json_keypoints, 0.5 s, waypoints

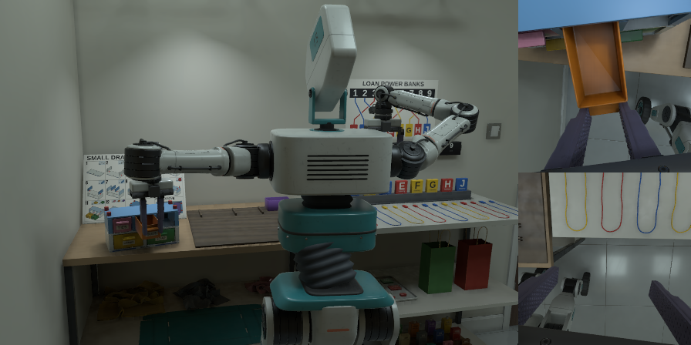R 419 -300 1138, 0 0 -100, 0 -100 0, 128. L 196 531 959, 5 2 -100, 37 -93 0, 39. Base. Camera -1219 321 1416, 98 -9 -19, -9 -100 1
{"right": {"points": [419.1, -300.5, 1258.3, 419.2, -226.4, 1138.4, 419.2, -374.4, 1138.3]}, "left": {"points": [190.2, 528.5, 1078.8, 207.3, 503.3, 959.1, 185.6, 558.0, 958.9]}, "base": [0.0, 0.0, 0.000]}

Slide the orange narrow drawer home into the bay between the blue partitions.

{"right": {"points": [419.5, -300.2, 1258.2, 419.6, -226.2, 1138.2, 419.5, -374.2, 1138.2]}, "left": {"points": [255.5, 557.7, 1085.5, 264.6, 535.6, 965.4, 248.3, 581.8, 965.6]}, "base": [0.2, 0.0, 0.000]}
